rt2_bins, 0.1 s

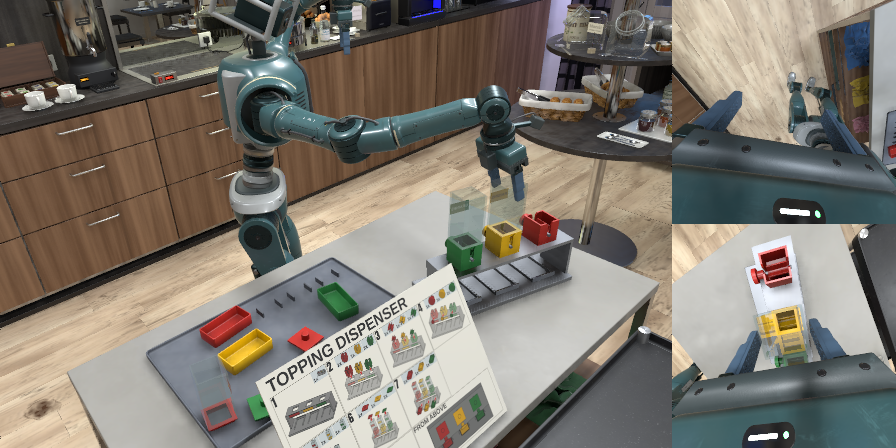R 566 -546 279, 27 9 -96, 32 -95 0, 68. L 301 291 430, 0 0 -100, 0 -100 0, 110. Base. Camera 124 -1580 831, 5 86 -50, 99 -9 -6

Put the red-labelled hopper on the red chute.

0 126 126 141 128 128 124 98 128 128 128 128 128 128 0 128 128 128
